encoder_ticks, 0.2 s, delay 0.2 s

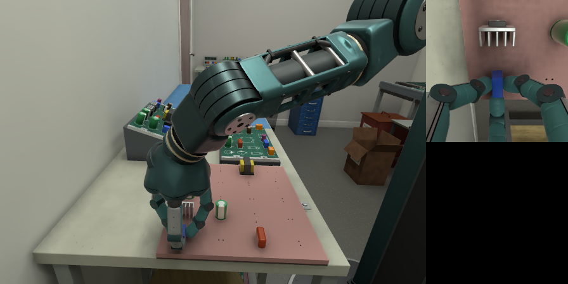R joints 0 40 37 -38 -57 -109, 614 -60 806, 0 0 -100, -57 82 0, 13, tips 0 -14 153, 14 8 153, -13 7 153. Torso joints 735. Base. Camera 696 234 1100, -38 -83 -40, -91 41 3
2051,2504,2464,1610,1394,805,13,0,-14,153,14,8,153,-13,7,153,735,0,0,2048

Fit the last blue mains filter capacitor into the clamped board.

2051,2504,2464,1610,1394,805,0,0,-7,150,5,3,149,-6,4,149,735,0,0,2048
